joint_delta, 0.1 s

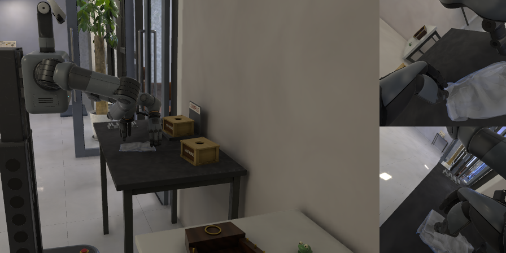R joints 75 35 -102 114 45 -23 28, 378 146 889, 1 10 -99, 3 99 10, 34, tips 17 22 124, 26 72 125, 6 72 125, -15 73 121. L joints 33 43 -43 97 83 -67 -51, 523 96 857, -1 -1 -100, 1 100 -1, 5, tips 17 -37 123, 25 -58 124, 6 -58 124, -14 -59 121. Torso joints 712. Base. Camera 241 -1732 1460, 24 93 -26, 97 -25 2

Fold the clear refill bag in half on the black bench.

R500500500500500500500501t500500500i500500500m500500500r500500500 L502489494486495505495502t500501501i500499500m500499500r500500500 B500500500
